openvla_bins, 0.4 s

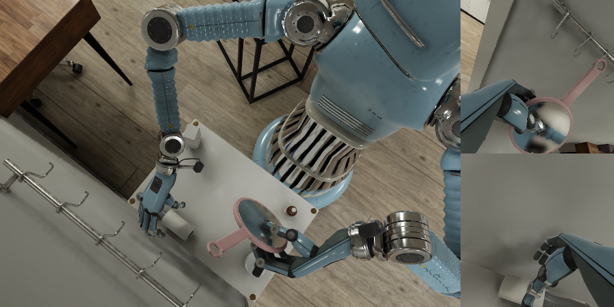R -172 187 1134, 36 49 80, -59 78 -21, 84, tips 16 39 127, 25 140 127, 6 140 127, -11 140 122, -27 143 106. L 66 148 737, -66 -61 43, 56 -79 -25, 3, tips 16 -77 126, 25 -97 127, 7 -96 127, -11 -95 122, -27 -96 106. Camera 1994, 0 -23 -97

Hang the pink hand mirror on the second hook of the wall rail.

128 128 129 128 128 128 199 128 128 128 128 128 128 128 128 128 128 128 128 128 128 128 127 114 104 156 131 81 0 128 128 128 128 128 128 128 128 128 128 128 128 128 128 128
